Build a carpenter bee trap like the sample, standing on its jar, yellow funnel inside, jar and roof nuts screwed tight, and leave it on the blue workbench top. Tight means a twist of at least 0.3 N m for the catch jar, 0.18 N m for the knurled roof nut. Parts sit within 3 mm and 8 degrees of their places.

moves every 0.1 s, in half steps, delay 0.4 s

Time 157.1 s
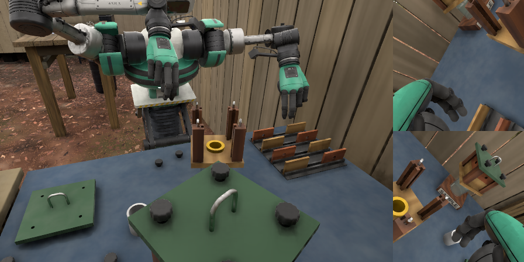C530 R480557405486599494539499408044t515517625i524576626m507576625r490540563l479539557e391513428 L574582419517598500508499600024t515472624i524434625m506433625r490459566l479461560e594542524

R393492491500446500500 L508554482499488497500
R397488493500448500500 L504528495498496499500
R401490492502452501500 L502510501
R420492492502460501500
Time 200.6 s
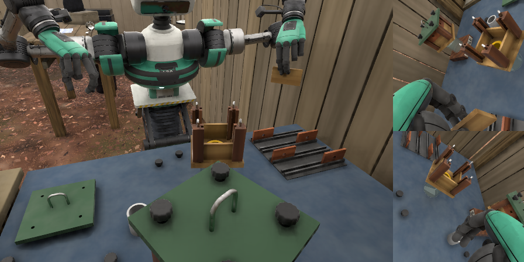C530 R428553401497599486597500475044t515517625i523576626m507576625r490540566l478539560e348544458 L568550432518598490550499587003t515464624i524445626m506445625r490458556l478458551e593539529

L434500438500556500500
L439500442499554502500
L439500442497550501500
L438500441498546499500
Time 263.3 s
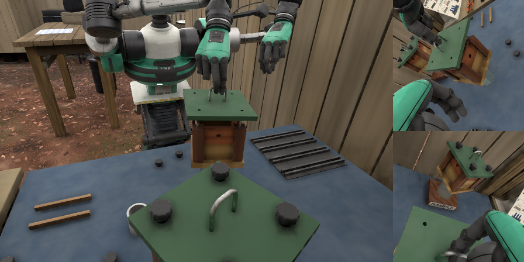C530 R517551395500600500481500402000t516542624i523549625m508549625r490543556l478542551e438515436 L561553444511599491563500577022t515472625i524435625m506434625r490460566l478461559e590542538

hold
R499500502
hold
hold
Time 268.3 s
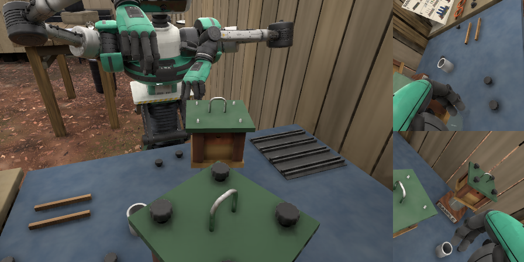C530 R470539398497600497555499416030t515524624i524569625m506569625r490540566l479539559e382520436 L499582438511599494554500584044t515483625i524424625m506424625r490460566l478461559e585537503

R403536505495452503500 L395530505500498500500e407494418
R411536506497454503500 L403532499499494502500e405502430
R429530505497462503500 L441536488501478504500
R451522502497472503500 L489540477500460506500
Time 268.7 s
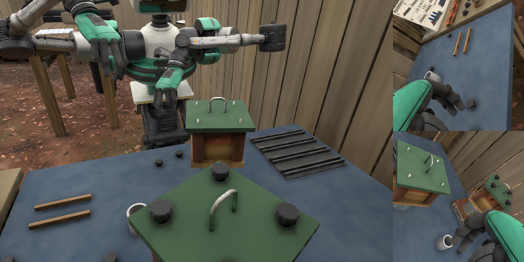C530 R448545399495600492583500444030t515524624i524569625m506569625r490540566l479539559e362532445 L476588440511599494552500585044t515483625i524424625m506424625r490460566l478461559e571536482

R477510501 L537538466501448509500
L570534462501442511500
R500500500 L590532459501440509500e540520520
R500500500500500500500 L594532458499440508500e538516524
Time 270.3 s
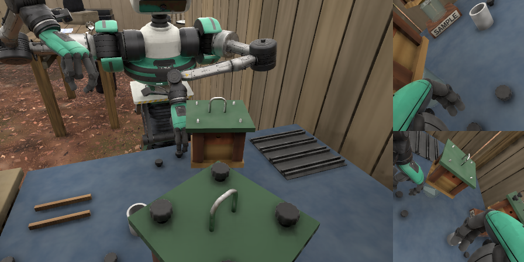C530 R429552401497599486597500475030t515524624i524569625m506569625r490540566l479539559e349541460 L489613423500600500469500595044t515483625i524424625m506424625r490460566l478461559e562548472

R500500500
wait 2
L497518503
L496534505500498500500e492512493
L499540504e492514493
L500534500e495514496
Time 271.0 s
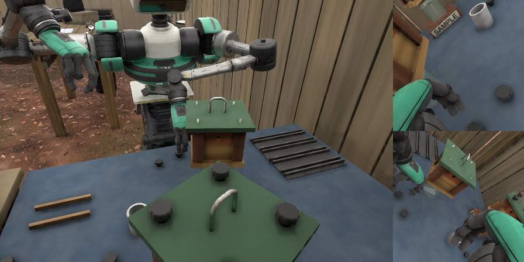C530 R428553401497599486597500475030t515524624i524569625m506569625r490540566l479539559e349541460 L489613424500600500469500595044t515483625i524424625m506424625r490460566l478461559e562548472

L500520500
hold
L499500502
hold
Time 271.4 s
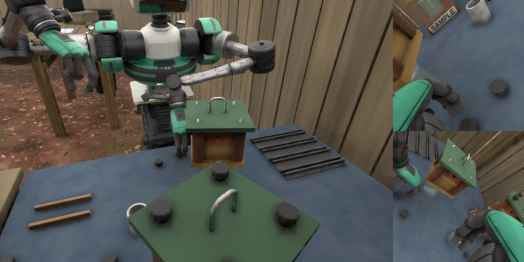C530 R428553401497599486597500475030t515524624i524569625m506569625r490540566l479539559e349542460 L488618424500600500468500595044t515483625i524424625m506424625r490460566l478461559e561550471

Lt500495500i500502500m500503500
Lt500493500i500505500m500505500
Lt500493500m500505500
Lt500495500i500504500m500505500
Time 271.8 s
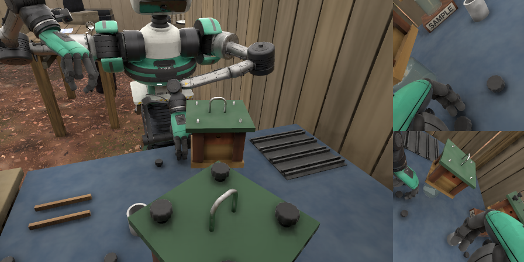C530 R428553401497599486597500475030t515524624i524569625m506569625r490540566l479539559e349542460 L488621424500600500468500595044t515483625i524424625m506424625r490460566l478461559e560552471

Lt500495500i500504500m500505500
Lt500495500i500504500m500505500
Lt500495500i500504500m500505500
Lt500495500i500504500m500505500
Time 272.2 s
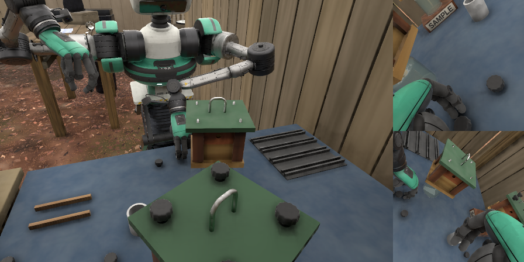C530 R428553400497599486597500475030t515524624i524569625m506569625r490540566l479539559e349542460 L488621424500600500468500595032t515476625i524429625m506429625r490460566l478461559e560552471

Lt500500499i500504500m500501499
Li500505500m500500499
Lt500494499i500501500m500503499
Lt501488498i499501499m500505499r500500498l501500498
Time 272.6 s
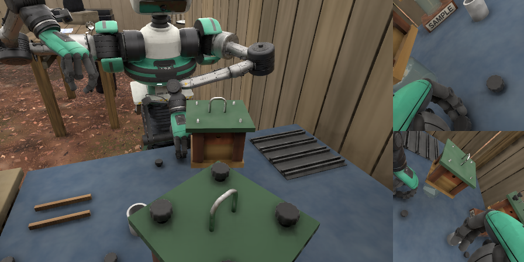C530 R428553400497599486597500475030t515524624i524569625m506569625r490540566l479539559e349542460 L488621424500600500468500595022t515471625i524433625m506434626r490460566l478461559e560552471

L500496500t501490498i499500499m500504499r500500497
L500476500i499503499m500505499l501500497
L500450500t500491498m500506498r500500497
L500424500r500500497l500500498
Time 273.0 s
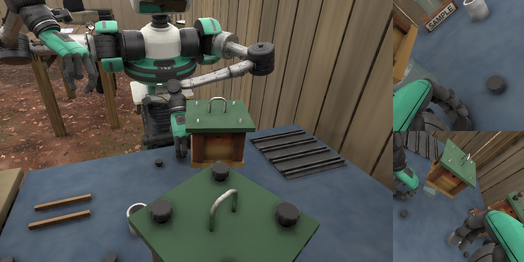C530 R428553400497599486597500475030t515524624i524569625m506569625r490540566l479539559e349542460 L488621424500600500468500595021t515471625i524435626m506435625r490460566l478461559e560552471

L500408500r500500497l500500498e506454506
L500400500t500490497i500504499r500500497l500499498e504446508
L499398502t500489497i500505499m499507498l501499498
L499398502t500488496m499507497r500499497l500499498
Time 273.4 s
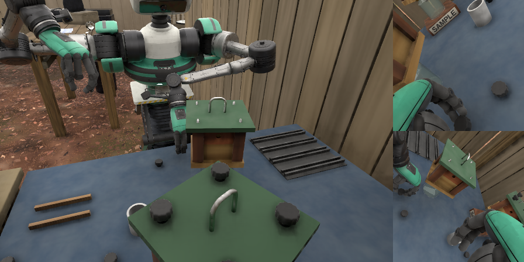C530 R428553400497599486597500475030t515524624i524569625m506569625r490540566l479539559e349542460 L488614424500600500468500595020t516469625i524434625m507435626r490460562l479461556e561550472

L500398500l500499498
R500500500 L500396500e496454507
L500396500r499499499l500499499e495450509
L500400500e495456509
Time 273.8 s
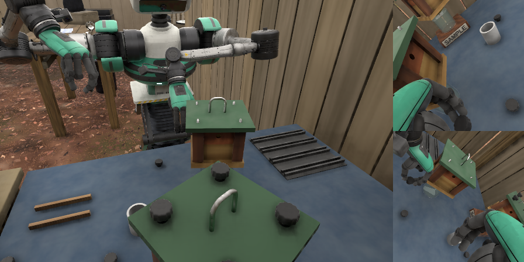C530 R428553401497599486597500475030t515524624i524569625m506569625r490540566l479539559e349541460 L488593424500600500468500595019t516469625i524435625m506435626r491460559l479460553e562540473

L500408500e490462505
L499426502r500498499e492470506
L499446502e494478504
L500472500e495486503
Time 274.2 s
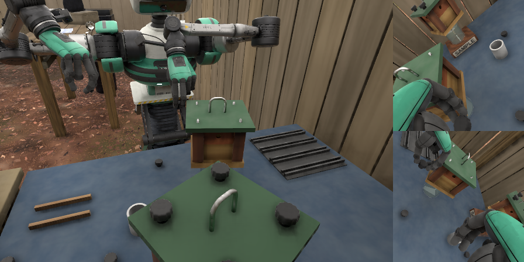C530 R428553400497599486597500475030t515524624i524569625m506569625r490540566l479539559e349542460 L488571424500600500468500595019t515469624i524435625m506435625r490459557l478459552e562530475

Le499494502
hold
hold
hold
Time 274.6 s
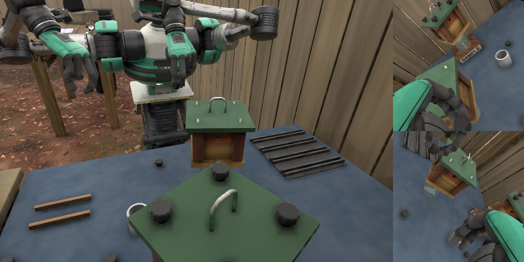C530 R428553401497599486597500475030t515524624i524569625m506569625r490540566l479539559e349541460 L488556424500600500468500595019t515469624i524435625m506435625r490457556l478458551e560524476

B504500500
B512500500
B521500500
B528499499
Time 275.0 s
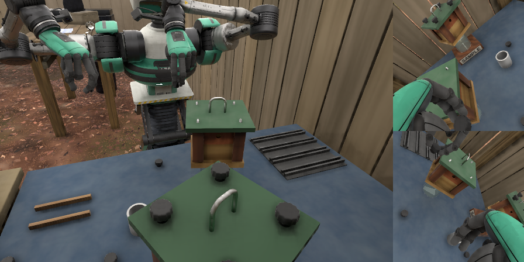C530 R428553400497599486597500475030t515524624i524569625m506569625r490540566l479539559e349542460 L488556424500600500468500595019t515469624i524435625m506435625r490457556l478458551e560523476

B532499499
B534500500
B533500500
B529499499
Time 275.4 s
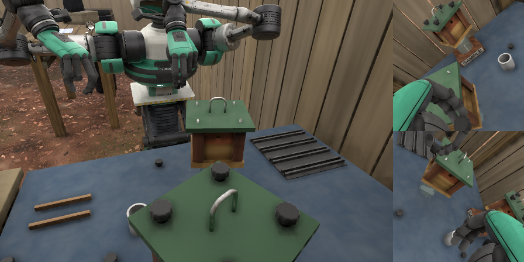C530 R430552395497599486597500475030t515524624i524569625m506569625r490540566l479539559e351542455 L490556419500600500468500595019t515469624i524435625m506435625r490457556l478458551e561523472

B523499500
B516500500
B508500500
L500496506
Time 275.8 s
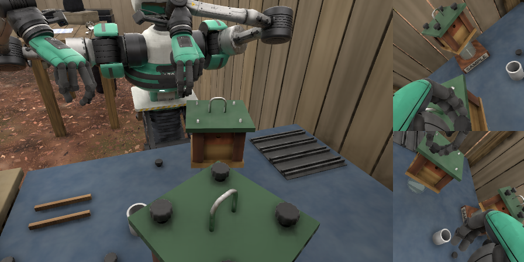C530 R434553381497599486597500474030t515524624i524569625m506569625r490540566l479539559e355542442 L494556404500600500468500595019t515469624i524435625m506435625r490457556l478458551e565523458

hold
Lt500489497i499505498m500508497
hold
hold
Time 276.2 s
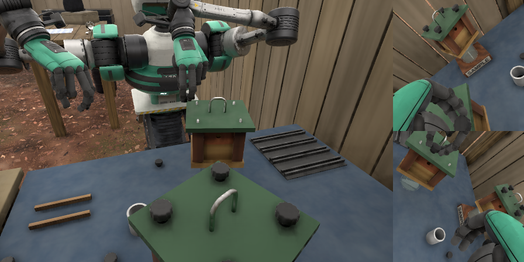C530 R436553375497599487597500474030t515524624i524569625m506569625r490540566l479539559e357542435 L495557399500600501468499595019t515469624i524435625m506435625r490457556l478458551e567523451

hold
hold
R509508480510510495500t500497500i500503500m500503500 L511480497500486500500
R518520458524518491500t500491500i500509500m500509500 L525462489500470500500e487464508
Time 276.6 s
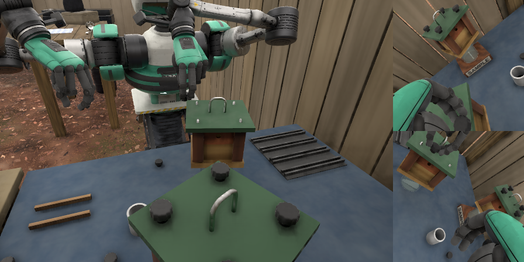C530 R436553376497599486597500474030t515524624i524569625m506569625r490540566l479539559e357542435 L495556399500600500468500595019t515469624i524435625m506435625r490457556l478458551e567523451

R525536445534526488500t500486500i500514500m500514500 L536452480500456500500e478432522
R525552449539532486500t500483500i500516500m500517500 L541446478500446500500e469418530
R521572469535530482500t500482500i500517500m500517500 L542446480500442500500e460420531
R516590491527526482500t500483500i500515500m500517500 L544450481500442500500e456426532
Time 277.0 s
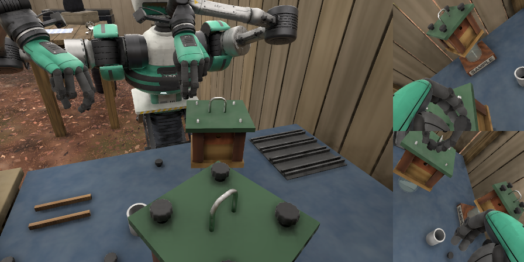C530 R437554373498600492595499470033t515523624i524571625m506571625r490540566l479539559e357542434 L497553399500600500462500592019t515469624i524435625m506435625r490457556l478458551e567522451

R508600513520524484500t500483499i500514500m500517500 L549462479501442498500e453436528
R505602529518520485500 L553476475501440498500e455456514
R502602537518518485500t500494499i500506499 L553500475500440500500e460476501
R502602539518518485500 L553520475500442500500e465490490
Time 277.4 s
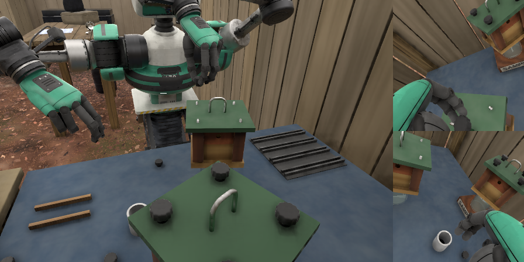C530 R442567365511598517587499451075t515502624i524592625m506592625r490540566l479539559e362542427 L506543394499600500429499570019t515469624i524435625m506435625r490457556l478458551e561507457

R502602539520518485500 L550538477501442498500e473508478
R504598537520518485500 L547550478501442498500e482522466
R519590538521522482500 L546560477500444500500e489532463
R535576539523526476500 L542560480498448499500e492534466
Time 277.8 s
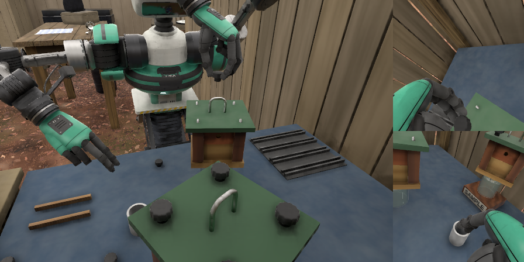C530 R444589372525593528579498438096t515488623i524604625m506606625r490540566l479539559e357547434 L517540389499600500406499533019t515469624i524435625m506435625r490457556l478458551e552497460

R547550535523528468500 L532556487499462497500e496530473
R554524527520532460500 L517544493501480498500e499522483
R561504520518534458500 L507522498500492500500e501510492
R566494518520532460500 L502508501
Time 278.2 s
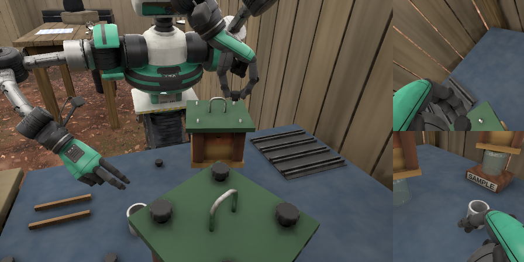C530 R448609380541583537568499427096t515488623i524605624m506606625r490540566l479539559e354550439 L527551384499600500400500491019t515469624i524435625m506435625r490457556l478458551e548501454

R554492514514524471500
R535494510508516482500
R525494506506510487500
R521494505506508489500
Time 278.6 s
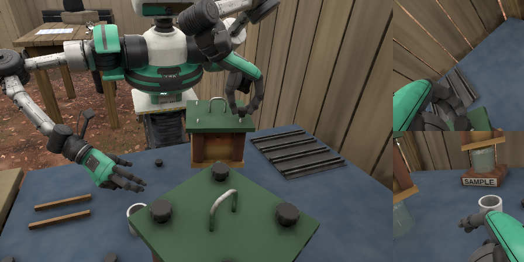C530 R461612386571561535548494413096t515488623i524606624m506606625r490540566l479539559e354553439 L530559382500600500403500477019t515469624i524435625m506435625r490457556l478458551e547506450

R521494505506510489500
R521496505504510489500
R523496506504508489500
R527496507507510485500
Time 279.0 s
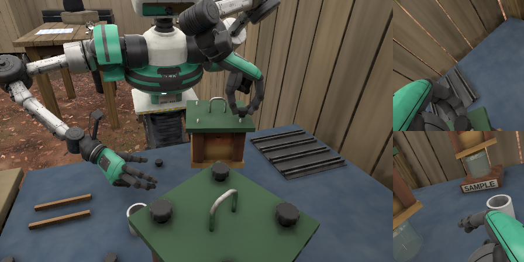C530 R469611387582549530537495407096t515488623i524605624m506606625r490540566l479539559e355557438 L530559382500600500403500477019t515469624i524435625m506435625r490457556l478458551e547506450

R549494512512518477500
R566496516515526467500
R571498515513522473500e542604520
R568502512507514485500e542562493
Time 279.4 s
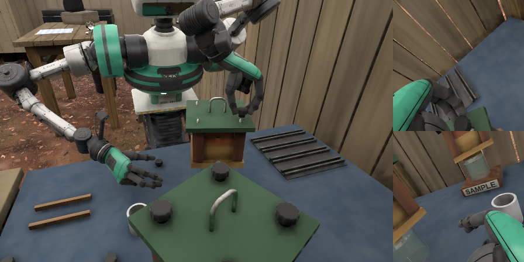C530 R474609388588541526531495405096t515488623i524606624m506606625r490540566l479539559e356564439 L530559382500600500403500477019t515469624i524435625m506435625r490457556l478458551e547506450

R566506510e542536470 L500498500
R564514511e542526463
R556516510e540518463
R546512507e534512469
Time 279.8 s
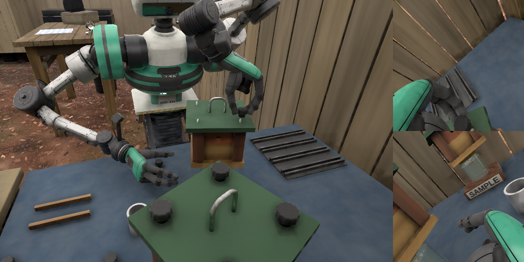C530 R488608390597521515516500401096t515488623i524605624m506606625r490540566l479539559e362584444 L530559382500600500403500477019t515469624i524435625m506435625r490457556l478458551e547506450

R526508504e521506482
R509502503e507500492
hold
hold
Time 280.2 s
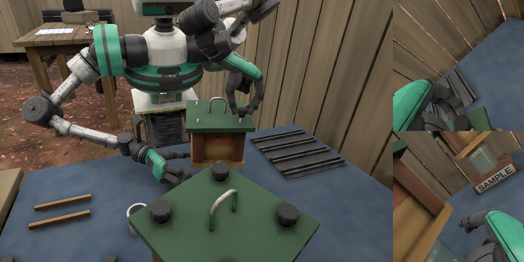C530 R501611392597520514514500401096t515488623i524605624m506606625r490540566l479539559e371590437 L530559382500600500403500477019t515469624i524435625m506435625r490457556l478458551e547505450

hold
R516500503
R532500506
R542498508
R544498508
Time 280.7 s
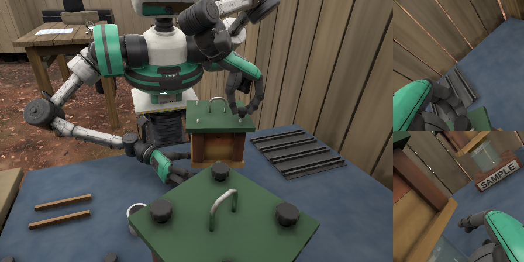C530 R503611392597520514514500401096t515488623i524605624m506606625r490540566l479539559e374591435 L530559382500600500403500477019t515469624i524435625m506435625r490457556l478458551e547505450

R538498506
R530500506
R518500504
hold
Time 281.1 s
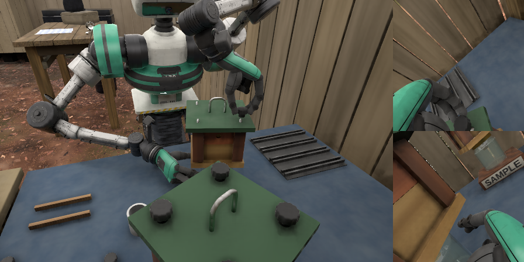C530 R509611393597520514514500401096t515488623i524605624m506606625r490540566l479539559e378593432 L530559382500600500403500477019t515469624i524435625m506435625r490457556l478458551e547505450

Rr500500501
hold
Rt500502501i500497501m500497500
Rt500504501i500495501m500495500
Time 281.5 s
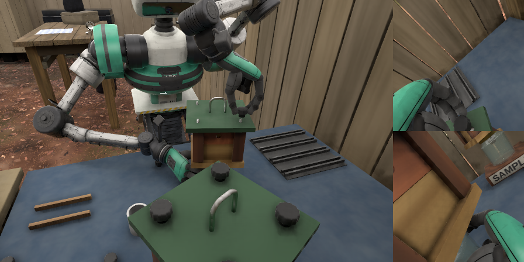C530 R515611394597520514514500401096t515488623i524605624m506606625r490540565l479539559e383595429 L530559382500600500403500477019t515469624i524435625m506435625r490457556l478458551e547505450

Rt500504501m500495500
Rt500506501i500495500m500495500
Rt500506500i500495500m500495500
Rt500505500i500496500m500495500
Rt499500500i500496500m500495500
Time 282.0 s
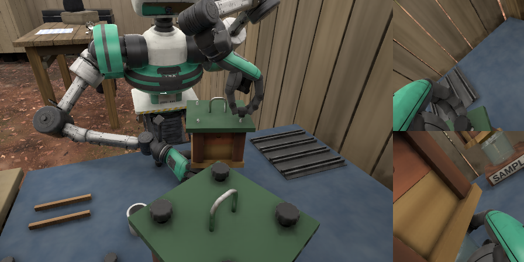C530 R515611394597520514514500401096t515491624i524601626m506602625r490540565l479539559e383595429 L530559382500600500403500477019t515469624i524435625m506435625r490457556l478458551e547505450

Rt500499500i500496500m500495500
Ri500496500m500495500
Ri500501500m500495500
Rt500508501i500498500m500497500
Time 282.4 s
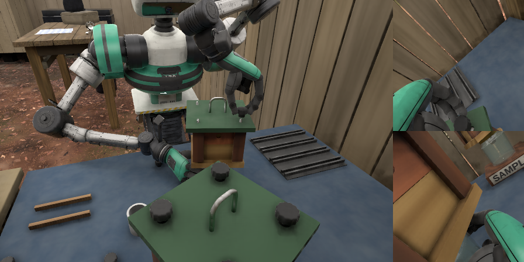C530 R515611394597520514514500401085t515496624i524595626m506596625r490541565l479539559e383595429 L530559382500600500403500477019t515469624i524435625m506435625r490457556l478458551e547505450

Rt501522502i500491501m500491500r500500499l500500498
Rt501535500i499483500m500484498r500500497l501500497
Rt502538499i499482500m500482498
Rt502537498i499481500m500481498r500500497l501501497
Rr500500497
Rl500500498
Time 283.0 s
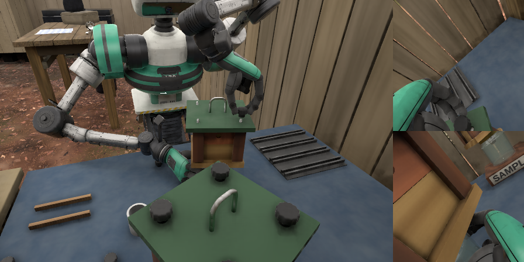C530 R515611394597521514514500401080t515497625i524593626m506592625r490541564l478539558e383595429 L530559382500600500403500477019t515469624i524435625m506435625r490457556l478458551e547505450

Rt502537498r500500497l500500498
hold
Rr500501497l500501498
L500504500
L500508500
